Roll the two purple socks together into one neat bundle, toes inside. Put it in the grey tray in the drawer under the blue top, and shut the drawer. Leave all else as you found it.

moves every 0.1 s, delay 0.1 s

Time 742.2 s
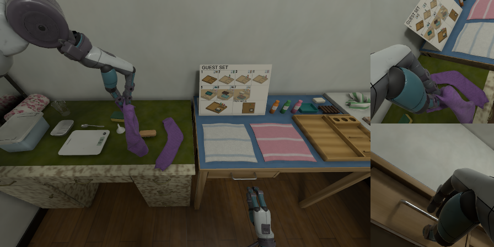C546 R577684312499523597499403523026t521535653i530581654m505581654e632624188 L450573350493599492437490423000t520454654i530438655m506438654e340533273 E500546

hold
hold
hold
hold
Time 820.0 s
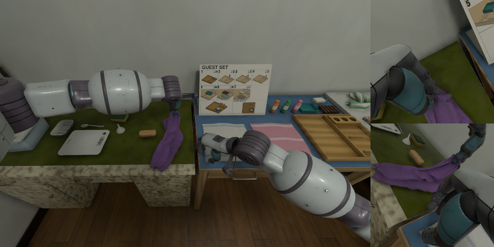C546 R524644340492599511439486578040t521528653i530588654m506588655e637614250 L486632401499600503515503401000t518453653i530438655m505437655e389556319 E500546

L498518508502496501500
L498517509502496501500
L499519508502496500500
L499517507502496500500
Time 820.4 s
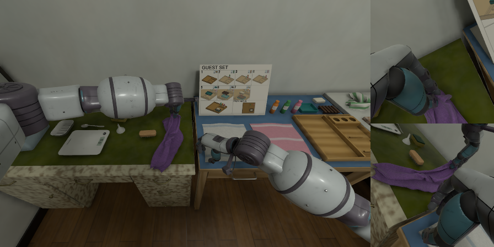C546 R524644340492599511439486578040t521528653i530588654m506588655e637614250 L486640405498600505521505402000t518453653i530438655m505437655e393560321 E500546

L499511505
L499504502
hold
hold
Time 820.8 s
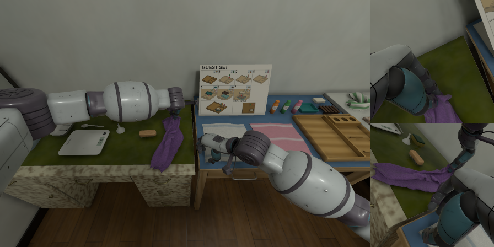C546 R524644340492599511439486578040t521528653i530588654m506588655e637614250 L486645407498600507524507403000t518453653i530438655m505437655e395563321 E500546

hold
hold
L494503503500495500500
L489506506500491500500e503502501
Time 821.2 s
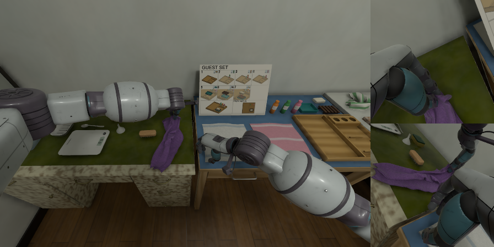C546 R524644340492599511439486578040t521528653i530588654m506588655e637614250 L485645407498600507525507403000t518453653i530438655m505437655e395563321 E500546

L485508508500490500500e503503501
L486507509501490500500e503503501
L486508507501490500500
L486509507501491500500
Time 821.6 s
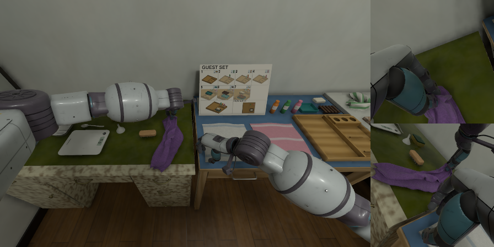C546 R524644340492599511439486578040t521528653i530588654m506588655e637614250 L480647410498600507538507408000t518453653i530438655m505437655e396564321 E500546

L486509507501492501500
L486510507501492501500
L486510506501492501500
L486511506501493501500
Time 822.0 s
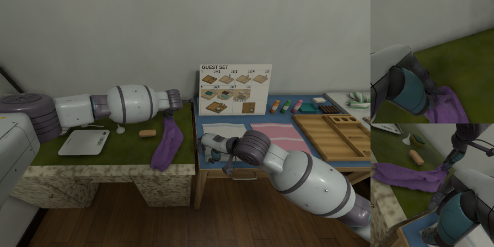C546 R524644340492599512439486578040t521528653i530588654m506588655e637614250 L474651413496600507549508413000t518453653i530438655m505437655e397567321 E500546

L486511506502494501500e503503500
L487510505502494501500
L491506503
hold
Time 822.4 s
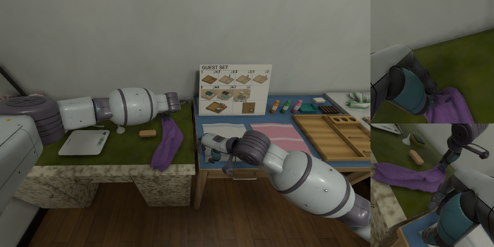C546 R524644340492599512439486578040t521528653i530588654m506588655e637614250 L468656415494599509556511418000t518453653i530438655m505437655e398569321 E500546

hold
hold
Rt500496500i500503500m500504500 L503503501501501501500
Rt500494500i500506500m500506500 L506507502
L508510501501502502500
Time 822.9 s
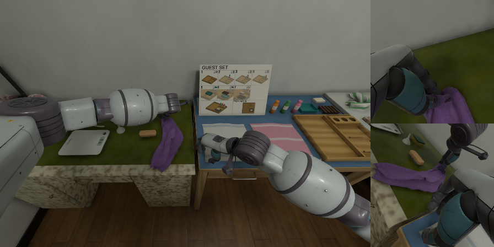C546 R524644340492599512439486578043t521526653i530590654m506590655e637614250 L469657416494599510556512418000t518453653i530438655m505437655e398570321 E500546

L508509501502502502500t507468486
L505505501501502501500t506478491i499513494m501504496
Lt504500498i499490501m501489499
L500500500t503515500i499479500m501484499
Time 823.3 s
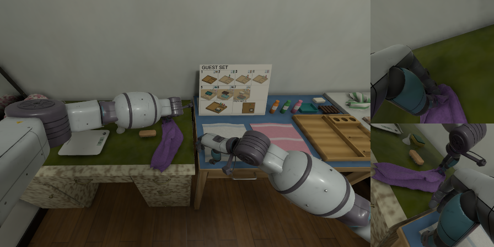C546 R524644340492599511439486578051t521522653i530594654m506594655e637614250 L471660416492599511553514417000t518452653i531437655m505435655e401572321 E500546

Lt503518501i498479501m501485500
Lt502518502i499482499m500485501
Lt500507501i500493500m500492501
hold
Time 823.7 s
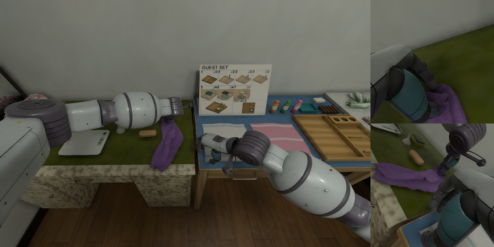C546 R524644340492599511439486578051t521522653i530594654m506594655e637614250 L471660416492599511553514417034t522470653i529415655m506416654e401572321 E500546

Lt500499500i501501500
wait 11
L500498500t500501500i500499500m500499500
L500489500t500504500i500496500m500496500
L499479500
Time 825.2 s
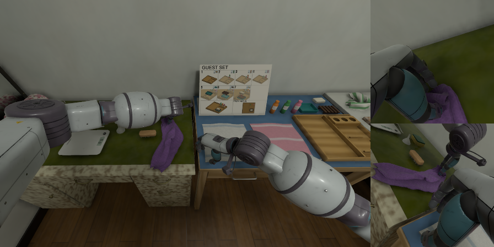C546 R524644340492599511439486578051t521522653i530594654m506594655e637614250 L471659416492599511553514417035t521470653i530414655m506414655e401572321 E500546

L497473499500501500500m500497500e490484500
L494474496500504500500m500499500e484482498
L487474489499509500500t500503500i500497500m500497500e471481491
L478476483498513499500t500505500i500495500m500495500e458481483
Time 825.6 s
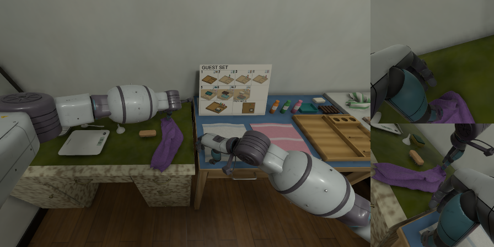C546 R524644340492599511439486578051t521522653i530594654m506594655e637614250 L470649415493599512550514415042t521473653i530411655m506410655e397566321 E500546

L472478479497516499500e450480476
L470482477496518499500e449481472
L470485476496519498500e451483469
L471485477497519498500e453483467
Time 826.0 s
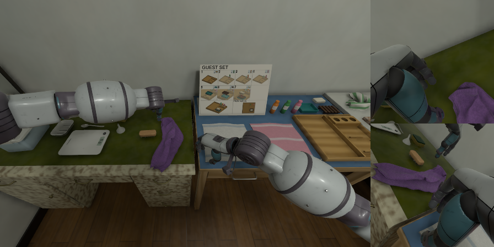C546 R524644340492599511439486578051t521522653i530594654m506594655e638614250 L459640407495599510530511405052t521478653i530406655m506406655e379559313 E500546

L474488476497519498500e458485467
R498500501500499500500 L477491475498519499500e463487468
R488499509500495500500 L481495474498519499500
R477500517501491501500 L484498474499519499500
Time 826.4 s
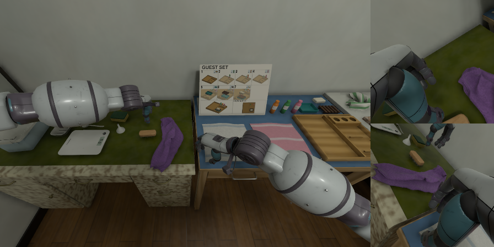C546 R523643341491599511438486577051t521522653i530594654m506594655e637614250 L449635397499600508504508400052t521478653i530406655m506406655e362552300 E500546

R470499522501489501500 L486499475499519499500
R470500522501489501500 L486500474499520499500
R470499522501490501500 L487500473499520499500e478489472
R471499521501490502500 L487501472499519499500e480488473
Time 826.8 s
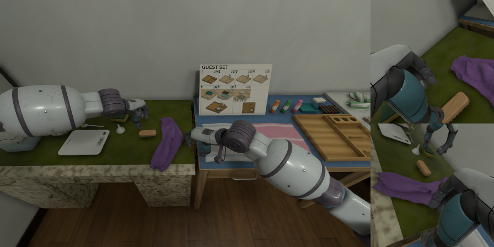C546 R512643349489599511427484567051t521522653i530594654m506594655e630616261 L443635386501600507477507403052t521478653i530406655m506406655e351549288 E500546

R470498522501489502500 L487500473499519499500e482489474
R470499522501489502500 L486501473499519500500e484488476
R470499522501489502500 L486501474499519500500
R471499521501489502500 L487501474499519499500
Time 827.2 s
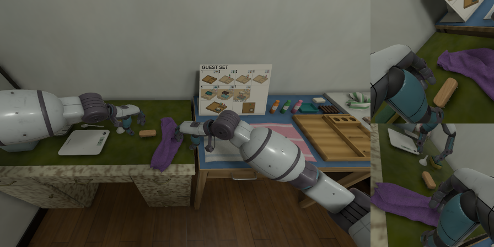C546 R499643358485598510418482555051t521522653i530594654m506594655e620616273 L438635375502600507452507413052t521478653i530406655m506406655e343545277 E500546

R471499522501490502500 L487500474499519499500
R470501521501490501500 L488500475499518499500
R472506518501492501500 L492500484499512499500
R476511515501495501500
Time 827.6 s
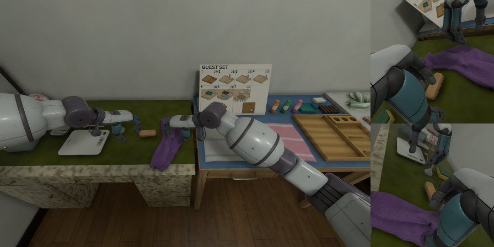C546 R487643367482598508411480542051t521522653i530594654m506594655e610616285 L433635365504600506431507427052t521478653i530406655m506406655e338541268 E500546

R480517511
R484517509
R490513504
hold
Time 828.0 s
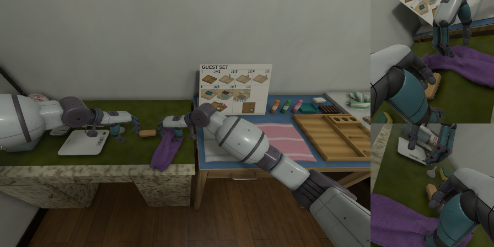C546 R480650371481598508410479539051t521522653i530594654m506594655e601618289 L433635364505600505430507429052t521478653i530406655m506406655e337541267 E500546

hold
R501499499500499500500
R500500500
R500500500500500500500
